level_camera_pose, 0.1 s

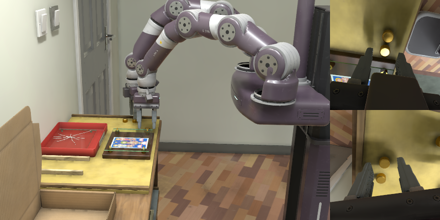R -116 564 1622, 1 100 0, 33 -1 -95, 45. L -62 562 1492, 1 100 -1, 100 -1 -4, 45. Base. Camera 613, 0 32 95, 100 -1 0
R471641656501600500533499405045 L485641623501600499600499496045 B500500500

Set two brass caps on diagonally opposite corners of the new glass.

R471645656501600500533500405036 L485645623500600499600500496036
